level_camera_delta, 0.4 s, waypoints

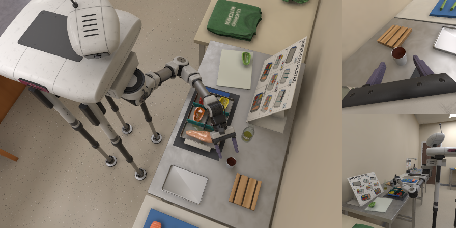R 176 1297 412, 27 55 -79, -95 -1 -33, 74. Base. Camera 1361, -7 90 44, 100 8 0

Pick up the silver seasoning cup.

R516533450499501500500 B500500500
